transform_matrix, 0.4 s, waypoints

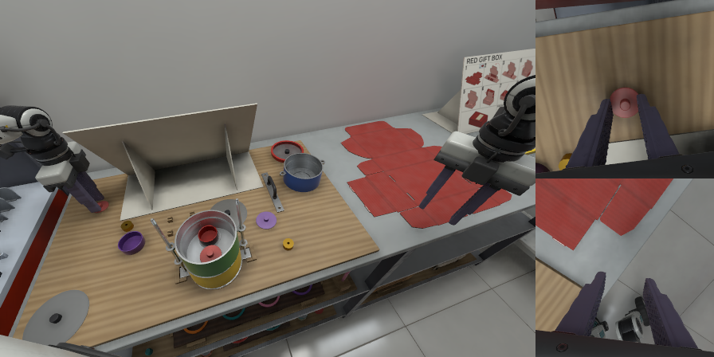R 517 -289 140, 0 0 -100, -54 -84 0, 49. L 428 584 39, 0 0 -100, 86 51 0, 32. Base. Head 13 45. Camera 149 18 530, 69 15 -71, 22 -98 0
right matrix: 0.843 -0.537 0.000 0.517 -0.537 -0.843 -0.004 -0.289 0.002 0.003 -1.000 0.140; gripper: 0.049
left matrix: -0.509 0.861 -0.003 0.428 0.861 0.509 -0.003 0.584 -0.001 -0.004 -1.000 0.039; gripper: 0.032
base: 0.000 0.000 0.000
head: 0.220 0.785

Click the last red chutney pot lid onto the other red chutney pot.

left matrix: -0.509 0.861 -0.002 0.427 0.861 0.509 -0.002 0.585 -0.001 -0.003 -1.000 0.031; gripper: 0.000
